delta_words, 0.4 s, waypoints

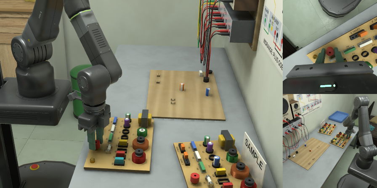R -139 698 1011, 0 100 0, 48 0 88, 31. Base. Camera 735, 0 46 89, 100 -1 0

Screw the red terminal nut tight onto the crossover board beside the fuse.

R up 1 ccw 19 B500500500
